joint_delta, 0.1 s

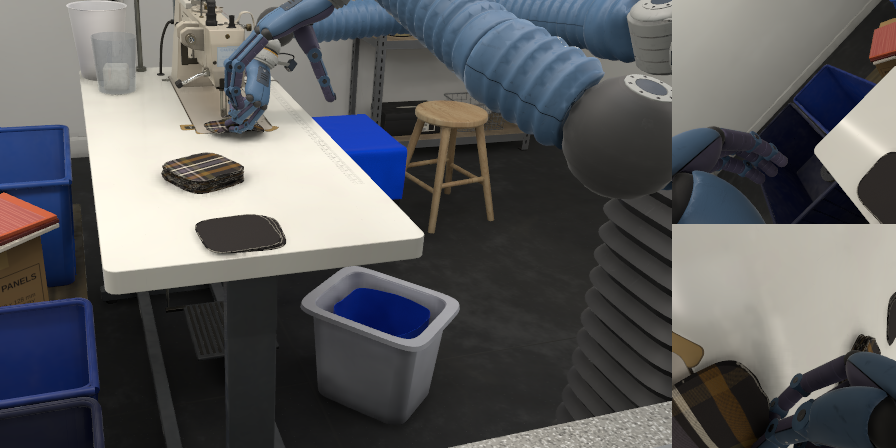R joints 72 79 -68 84 106 -58 -112, 760 -730 780, 58 -29 -76, -3 93 -37, 0, tips 18 33 144, 23 51 141, 5 26 77, -8 23 71. L joints 99 11 -75 91 55 -96 73, 778 -153 1006, 0 0 -100, -100 0 0, 116, tips 15 27 139, 23 -111 142, 6 -111 142, -11 -111 137. Torso joints 242. Camera 1030 868 1307, -29 -86 -43, -95 29 5

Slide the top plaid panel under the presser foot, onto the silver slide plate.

R499500501496502499496500t501506500i498493497m500500500r500500500
